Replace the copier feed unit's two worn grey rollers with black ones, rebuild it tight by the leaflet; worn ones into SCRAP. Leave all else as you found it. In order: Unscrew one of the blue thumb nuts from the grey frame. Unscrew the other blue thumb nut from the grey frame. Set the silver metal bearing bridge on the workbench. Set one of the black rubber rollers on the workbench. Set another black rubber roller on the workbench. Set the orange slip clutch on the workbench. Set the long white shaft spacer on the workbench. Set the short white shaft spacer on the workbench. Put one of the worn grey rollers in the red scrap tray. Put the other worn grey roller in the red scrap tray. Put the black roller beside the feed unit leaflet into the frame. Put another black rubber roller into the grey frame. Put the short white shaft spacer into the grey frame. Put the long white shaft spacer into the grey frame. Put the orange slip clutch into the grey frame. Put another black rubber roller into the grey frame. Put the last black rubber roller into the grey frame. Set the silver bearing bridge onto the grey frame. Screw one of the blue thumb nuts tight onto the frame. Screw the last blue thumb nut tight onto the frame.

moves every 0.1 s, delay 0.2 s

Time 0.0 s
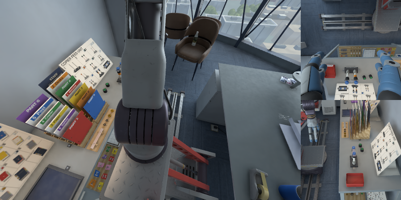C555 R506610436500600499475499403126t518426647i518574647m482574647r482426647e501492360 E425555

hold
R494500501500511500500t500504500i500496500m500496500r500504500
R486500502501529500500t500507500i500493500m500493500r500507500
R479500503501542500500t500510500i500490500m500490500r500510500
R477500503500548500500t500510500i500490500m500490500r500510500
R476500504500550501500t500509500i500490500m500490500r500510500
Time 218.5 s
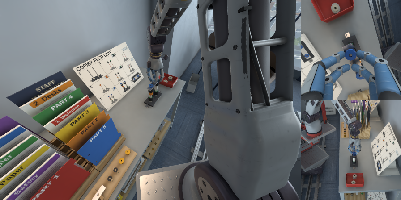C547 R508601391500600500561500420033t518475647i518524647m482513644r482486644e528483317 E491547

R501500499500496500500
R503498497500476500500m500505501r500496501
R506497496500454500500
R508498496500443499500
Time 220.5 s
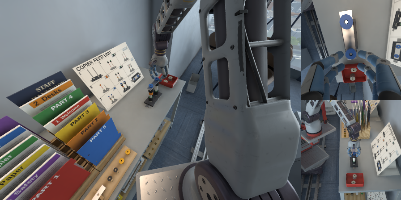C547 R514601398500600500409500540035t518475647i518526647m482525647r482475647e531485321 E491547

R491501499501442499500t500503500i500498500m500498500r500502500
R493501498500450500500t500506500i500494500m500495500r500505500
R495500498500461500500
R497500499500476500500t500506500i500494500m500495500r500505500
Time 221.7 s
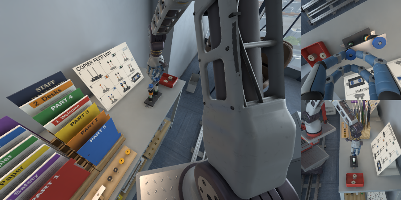C547 R509601397500600500417500445020t518482646i518518646m482506641r482495641e529486321 E491547

R509499502500558500500t501520492i500473488m500487494r500513494
R509499500500560501500t500518493i500475489m500490495r500511495
R509499498500560501500t500516494i500477490m500492496r500509496
R508500497499560501500t500514495i500479492m500494498r500506497
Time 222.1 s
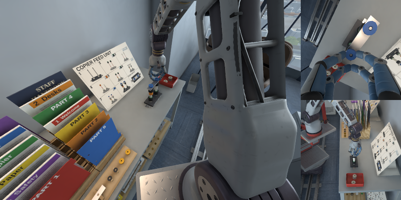C547 R512601398500600500401500514020t519483646i518519646m482506642r482495642e530486321 E491547

R507500495499560500500t500512495i500481493m500496499r500504498
R506500493500560500500t500512496i500483494m500498499r500502499
R504500492500559501500t500510496i500485495m500499500r500501500
R503499492500559501500i500486495m500500499r500501500
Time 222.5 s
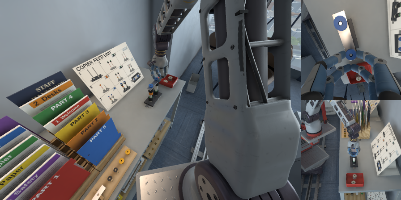C547 R516601395500600500458500591021t519482647i518519647m482506642r482494642e531484320 E491547

R501500491500560500500t500509497i500487496m500501500r500499500
R499500491500560500500
R497500492500560501500
R495500493500560501500t500511496i501486495m500498500r500502499
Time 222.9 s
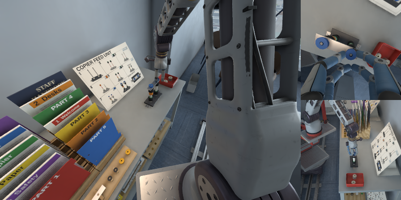C547 R516601392500600500532500595022t519482647i518519647m482508643r482493643e532482317 E491547

R494500494499560501500i501486495
R493500495499560501500i501486495
R492500497500560501500i501486495
R491500499500560500500t500510496i501487495m500499499r500501500
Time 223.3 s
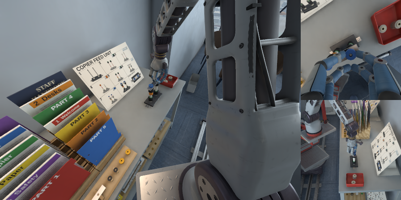C547 R513601389500600500597500525021t519482647i518519647m482507643r482493643e531482316 E491547

R492500501499560500500i501488496m500500499
R492500503499560500500t500507497i501491497m500501500r500500501
R493499505500560501500t500503499i500497499m500500501r500500499
R494500506500556501500t500501500i500501500r500500499
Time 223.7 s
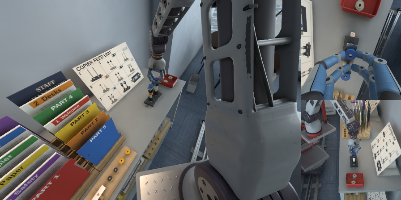C547 R510601390500600500587500450022t519481647i518518647m482508643r482493643e529482316 E491547

R497500504500536500500t500499500i500501500m500500501r500499499
Ri500501500m500501500
R500500500500502500500t500499500i500501500r500498501
Rt500498500i500503500m500503500r500496501
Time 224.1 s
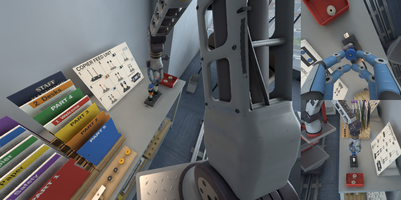C547 R508601391500600500549500413025t518479647i518520647m482508644r482492642e528483317 E491547

Rt500494499i500506500m500511501r500489502
Ri500505500m500513502r500487503
Rt500498500i500503500m500512503r500488503
R500500500500496500500m500508502
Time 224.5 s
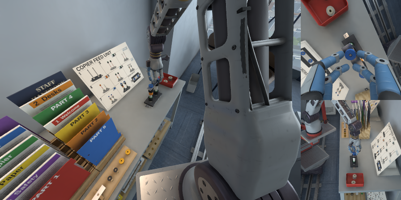C547 R508601391500600500549500413035t518474647i518524647m482516644r482484644e528483317 E491547

R502499497500477500500m500505501r500496501
R505498495500456499500t500501500
R507498495501446499500r500498500
R507500496500444500500
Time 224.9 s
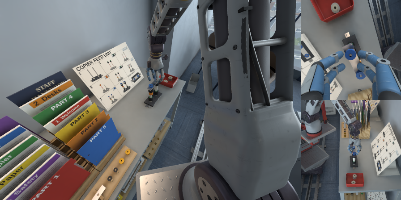C547 R509601390500600500581500441035t518475647i518525647m482524646r482476646e529482316 E491547

R508500497500444500500
R508500499500444500500
R508499501501444499500
R508500503500444499500
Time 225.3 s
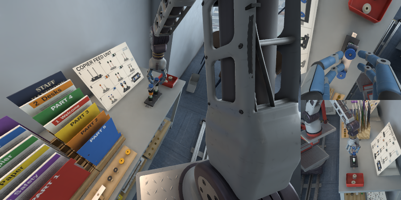C547 R512601389500600500600500509035t518475647i518525647m482525646r482475646e530481315 E491547

R508500504500443499500
R507501506500443500500
R505500507500444500500
R503500508500444500500
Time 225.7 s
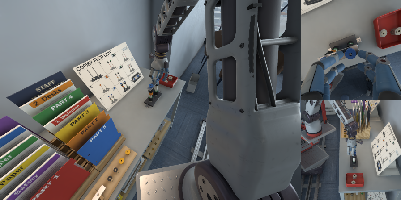C547 R515601391500600500560500580035t518475647i518525647m482525646r482475646e532482316 E491547

R501500509501444499500
R500500509501444499500
R498500508500443499500
R497500507500443500500
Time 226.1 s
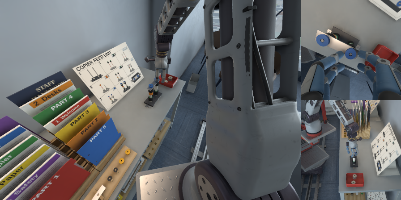C547 R516601395500600500471500596035t518475647i518525647m482525646r482475646e532483318 E491547

R494500507500444500500
R493500506500444499500
R492501504500444499500
R492501502500444500500
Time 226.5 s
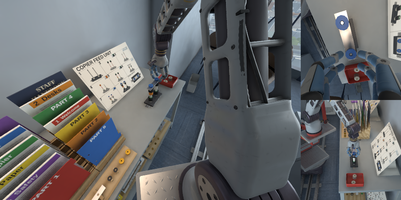C547 R514601397500600500415500552035t518475647i518525647m482525646r482475646e531485321 E491547

R492501501500444500500
R492501499501445500500t500503499i500498499m500499500r500501500
R493500498501452500500t500506499i500494499m500495500r500504500
R495500497500462499500t500505500i500495500
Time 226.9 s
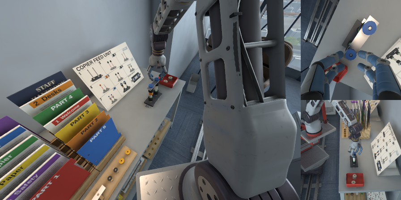C547 R510601398500600500407500464032t518476647i518525646m482524646r482475646e529486321 E491547

R497500498500476499500t500504500i500496500m500495500r500504500
R498500499500487500500t500504500i500496500m500495500r500504500
Rt500501500i500495500m500496500r500504500
Rt500499500i500501500r500504500
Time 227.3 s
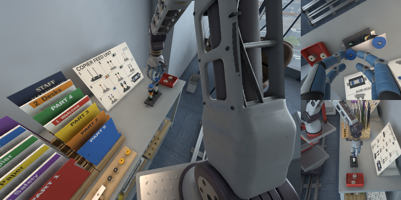C547 R509601397500600500422500438024t518481647i518521647m482519646r482479646e528486321 E491547

R500500500500500500500t500507498i500491497m500492497r500508498
Rt500520492i500473488m500475488r500524489
R500500500500504500500t500530485i500460477m500463477r500536478
R503500502500525500500t500527486i500463479m500472483r500528483
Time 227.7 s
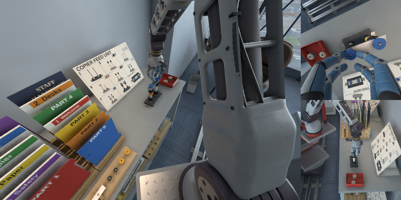C547 R509601397500600500423500437021t518482646i518519646m482509643r482489644e528486321 E491547

R507500503500547500500t500525489i500467483m500481490r500519490
R509500502500558501500t500521491i500471486m500485493r500515493
R509500501500560501500t500519492i500473488m500488494r500513494
R509500499500560501500t500517493i500476490m500490495r500511495
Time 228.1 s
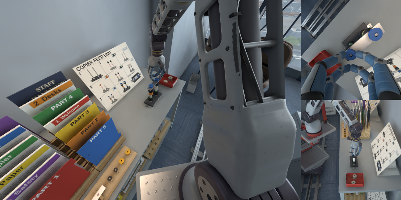C547 R512601398500600500400500500020t518483646i518518646m482504642r482493642e529486321 E491547

R509500497499560500500t500516494i500478491m500492496r500509496
R508500495499560500500t500514494i500480492m500494497r500507497
R506500494500560501500t500513495i500481493m500495498r500506498
R505500493500560501500t500512496i500482494m500496499r500504499
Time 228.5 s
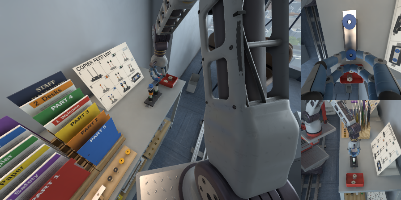C547 R515601397500600500428501570020t518483646i518519646m482504642r482493642e531485320 E491547

R503500492500560500500i500483494m500497499
R501500491500560500500t500512496i500484494r500503499
R500500491500560501500t500511496i500486495m500498499r500502499
R498500492499560501500t500509497i500488496m500501500r500500499
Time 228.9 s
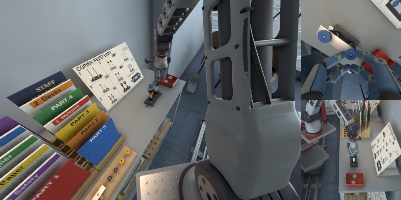C547 R516601393500600500509500600021t518482647i518519647m482505643r482492643e532483318 E491547

R496500492499560500500t500509497i500489496r500499500
R494500493500560500500i500490497m500502501r500498501
R493500495500560500500t500509497r500499501
R492500497499561501500m500500501
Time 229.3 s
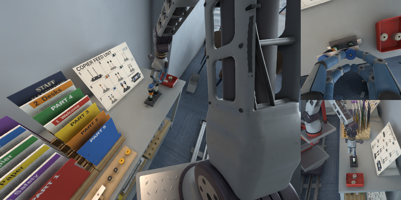C547 R514601390500600500582500557021t518482647i518519647m482507643r482491643e531482316 E491547

R491500499499561501500
R491500501500560500500
R492500502500560500500t500506498i500493498m500501500
R493500504500560501500t500502499i500498499
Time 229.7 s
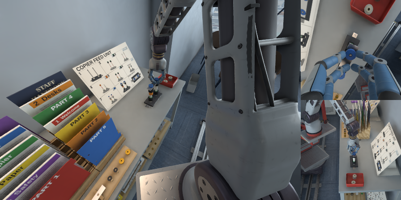C547 R510601390500600500596500472021t518481647i518518647m482507644r482491644e529482316 E491547

R494500505499556501500t500499500i500501500m500501500
R496500504499536500500m500501500r500499500
R499500502500514500500i500501500m500501500r500498500
R500500500t500499500i500501500m500502500
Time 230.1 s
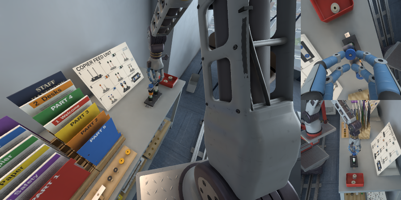C547 R508601391500600500552500414025t518479647i518520647m482508644r482490644e528483317 E491547

Rt500497500i500503500m500504500r500496500
Rt500494499i500506500m500511501r500490501
Rm500513502r500489502
Rt500498499i500503499m500512502r500490502
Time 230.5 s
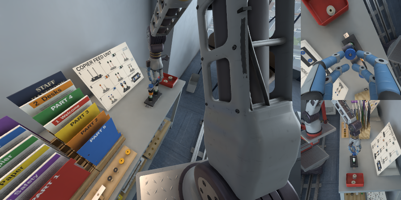C547 R508601391500600500550500413030t518476647i518522647m482512644r482486644e528483317 E491547

R501500500500496500500m500508502r500494502
R503499498500475499500r500496501
R505498495500453499500t500501500
R507499494500442500500
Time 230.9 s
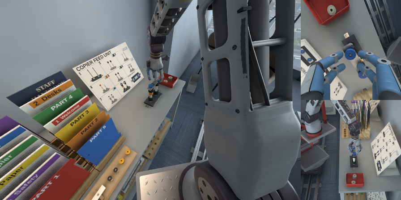C547 R508601391500600500562500422035t518474646i518525646m482524646r482476646e528483317 E491547

R508500496500440500500m500501500
R509500498501440500500
R509499500501440499500
R509500502500440499500
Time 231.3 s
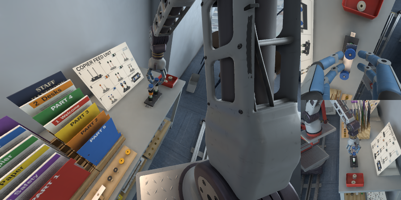C547 R512601389500600500600500507035t518475646i518525646m482525647r482475646e530481315 E491547

R508500504500440499500
R507500506500440500500
R505500507500440500500
R504501508500440499500
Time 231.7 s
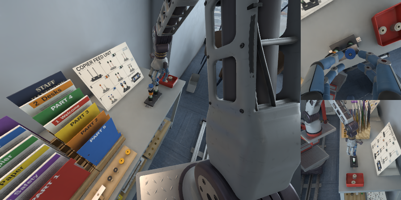C547 R515601391500600500566500575035t518475646i518525646m482525647r482475646e532482316 E491547

R502500509501439499500
R500500509500439500500
R498500509500440500500
R496500508500440499500
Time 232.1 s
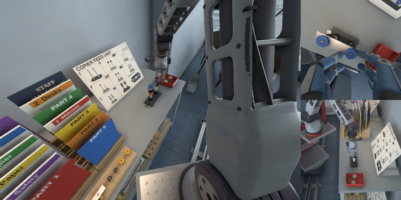C547 R516601394500600500483500598035t518475646i518525646m482525647r482475646e532483319 E491547

R495499507501440499500
R493500506501440500500
R492501504500440500500
R491502502500440499500
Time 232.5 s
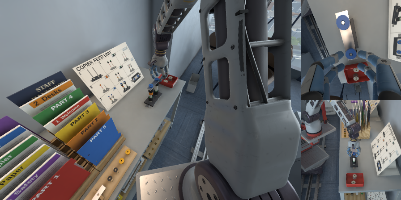C547 R514601397500600500413500549035t518475646i518525646m482525647r482475646e531485320 E491547

R491501500500442499500t500501500m500498500r500501500
R492501499500450500500t500504500i500496500m500495500r500505500
R494500498500461500500t500504500i500493500
R497500498501475500500t500504500i500491500m500495500r500505500
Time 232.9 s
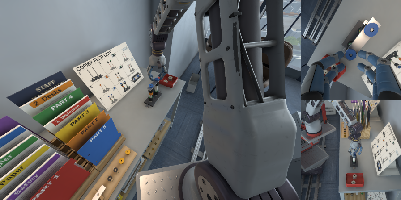C547 R510602398500600500407500462031t518477646i518524646m482522647r482477647e529486321 E491547

R498500499501487500500t500504500i500496500m500495500r500505500
Rt500504500i500501500r500504500
Rt500501500i500499500m500499500r500501500
Rt500513495i500480492m500482492r500518492
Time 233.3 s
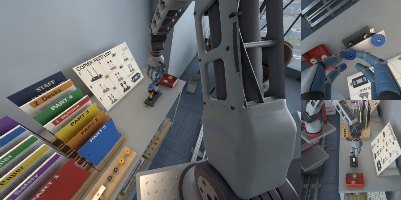C547 R509601397500600500415500447024t518480647i518521646m482517647r482483647e529486321 E491547

R500500500t500524488i500463481m500467481r500533481
R501500500500504500500t500528485i500459476m500464477r500536477
R504500501500523500500t500526487i500463479m500477486r500523486
R507499502499544500500t500525488i500464481m500478488r500522488
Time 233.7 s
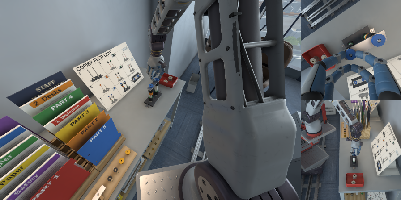C547 R510602397500600500412500452020t518482646i518518646m482505641r482495641e529486321 E491547

R508499502499555501500t501524489i500465482m500479489r500520489
R509500500500557501500t501523490i500466483m500480490r500519490
R509499498500557500500t500522490i500468484m500482490r500518490
R508499496499557500500t500520491i500469485m500484491r500517491
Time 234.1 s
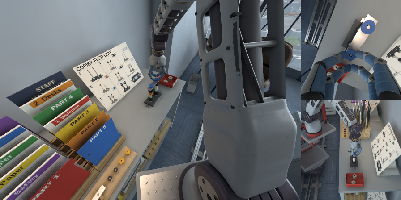C547 R513602398500600500402500519020t519483646i518518646m482505642r482495642e530486321 E491547

R507500495500557500500t500518492i500471486m500486492r500515492
R506500494500557501500t500517493i500473488m500487493r500513493
R504499492500557501500t500516493m500488494r500512494
R503499492499557501500t500520491i500469485m500483491r500517491
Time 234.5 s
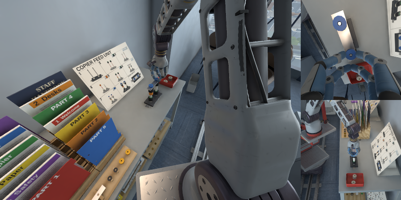C547 R516602396500600500449500586020t518482646i518518646m482505642r482495642e532484320 E491547

R501500492499557500500t500531484i500456472m500471480r500530480
R500500492500557500500t500533480i500453467m500467475r500533475
R498499492500557500500t500534480i500452467m500466475r500534475
R496499492500558501500t500535480
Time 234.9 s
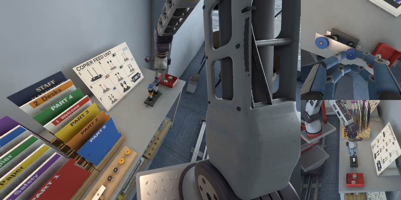C547 R516602392500600500539500592019t518482646i518517646m482505642r482495641e532483318 E491547

R494499494500558501500
R493499495500557501500
R492499497500557501500
R492499498499557501500
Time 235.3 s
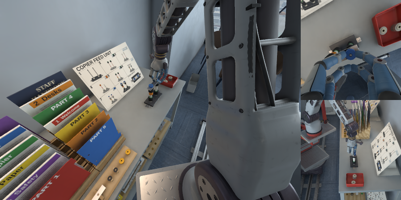C547 R513602390500600500591500541019t519482646i518517646m482505642r482495642e531482316 E491547

R493499500499552501500
R493499501500547500500
R494499502500541500500
R496499502500536500500
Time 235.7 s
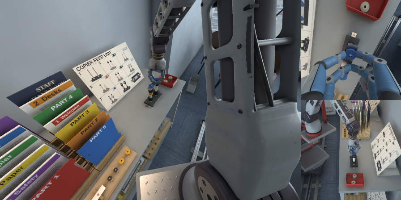C547 R510602389500600500594500466019t518482646i518517646m482505642r482495642e529482316 E491547

R497499502500530500500
R497499502500526500500
R498499501500521500500
R497499499500517501500t501527486i500462478m500473483r500526483
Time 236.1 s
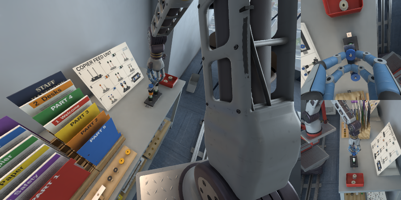C547 R509602391500600500567500426017t518483646i518516646m482505642r482495642e528483317 E491547

R496499499500512501500t499509496i500487495m500490495r500510495
R496499498499507500500t499499500i500501500m500499500r500501500
Rt499499500i500501500m500500499r500499500
R497500498500501500500t500499500i500501500m500500499
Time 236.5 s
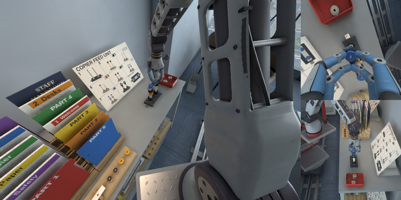C547 R509601391500600500556500417022t517481646i518519647m482506643r482494643e529483317 E491547

Ri500500499m500500499r500500499
Rt500498500i500502500m500502500r500498500
Rt500493500i500506500m500510502r500490502
Rt501489500i500510500m500517503r500483503
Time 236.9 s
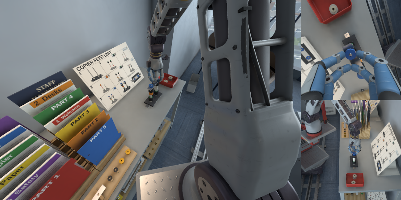C547 R508601391500600500556500417026t517479646i518521646m482507642r482493642e528483317 E491547

Rt501492500i500507500m500517503r500483503
Rt501498500i500503500m500512502r500488502
Rm500507502r500493502
Rt500502500
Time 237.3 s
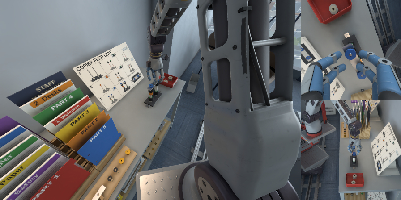C547 R508601391500600500556500417042t518470647i518528647m482525646r482475646e528483317 E491547

hold
Rm500501500r500499500
R500499500t500499500i500501500m500502500r500498500
R500488500t500496500i500505500m500505500r500495500
R500474499t500492500i500508500m500508500r500492500
R501463493t500490500i500511500m500511500r500490500
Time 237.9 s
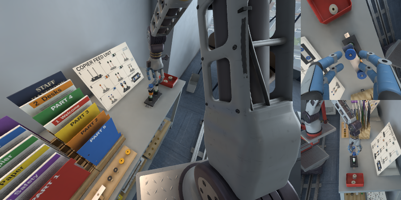C547 R508601391500600500556500417041t518471647i518528647m482528647r482472647e529482316 E491547

R503459485t500489500i500512500m500512500r500488500
R506460475
R508464467i500505500
R508472468
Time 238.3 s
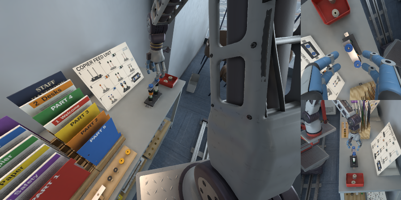C547 R509585387500600501556501417064t518460647i518540647m482540647r482461647e532475305 E491547

R506480474
R504490485
R502496494
hold
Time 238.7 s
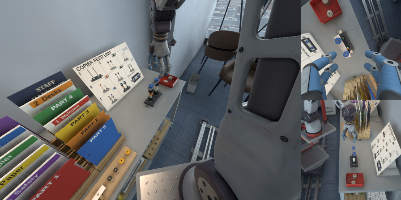C547 R512574374500600501556501417070t518457647i518543647m482543647r482457647e535469292 E491547

hold
hold
hold
hold
